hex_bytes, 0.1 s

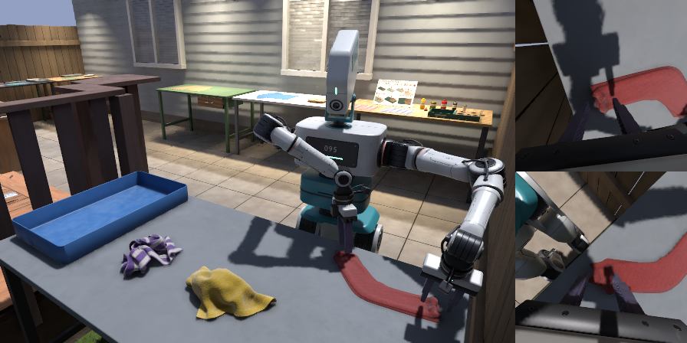R 311 699 1048, 9 99 -9, 8 -10 -99, 54. L 498 696 762, 9 94 34, -86 -11 50, 54. Base. Camera 739, 0 37 93, 100 1 0

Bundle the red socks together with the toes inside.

7FA7FA83080080080094880F7F6830800800800935800800800
